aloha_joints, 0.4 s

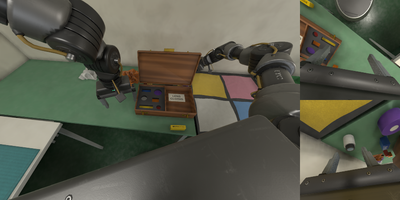R joints 87 54 -117 52 -28 42 62, 659 -515 77, 42 49 -77, -75 66 0, 64. L joints 138 -3 -125 121 -36 25 -149, 386 29 247, 0 0 -100, 0 100 0, 110. Torso joints 728. Base. Camera 118 -21 612, 54 -17 -83, -29 -96 0
[2.412, -0.045, -2.177, 2.117, -0.624, 0.439, -2.602, 1.00, 1.510, 0.939, -2.048, 0.901, -0.493, 0.730, 1.082, 0.58, 0.728, 0.000, 0.000, 0.000]

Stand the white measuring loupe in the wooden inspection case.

[2.412, -0.045, -2.177, 2.117, -0.624, 0.439, -2.602, 1.00, 1.457, 0.909, -2.024, 0.869, -0.458, 0.720, 1.086, 0.58, 0.728, 0.000, 0.000, 0.000]
